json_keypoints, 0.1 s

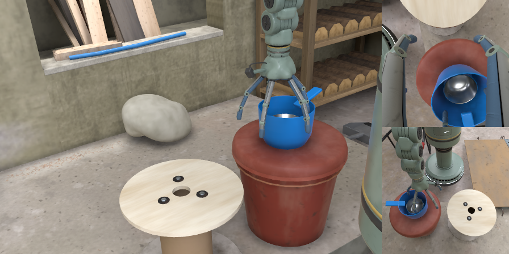R 560 -111 445, 1 0 -100, 47 -89 0, 182, tips 0 -108 187, 103 -33 187, 63 87 187, -63 87 187, -102 -33 187. Camera -247 616 969, 79 -43 -45, -51 -86 -7
{"arm": {"points": [559.2, -111.2, 564.6, 513.3, -21.6, 444.2, 607.5, -200.6, 445.0], "thumb": [0.0, -108.0, 187.0], "index": [102.6, -33.3, 187.2], "middle": [63.1, 86.9, 187.0], "ring": [-63.0, 86.7, 187.5], "little": [-102.3, -33.2, 187.2]}}

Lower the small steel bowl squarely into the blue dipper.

{"arm": {"points": [553.7, -109.9, 605.7, 507.1, -20.2, 485.7, 601.3, -199.2, 485.8], "thumb": [0.0, -108.2, 187.3], "index": [102.7, -33.1, 187.1], "middle": [63.1, 87.0, 187.0], "ring": [-62.8, 85.9, 187.2], "little": [-102.4, -33.1, 187.2]}}
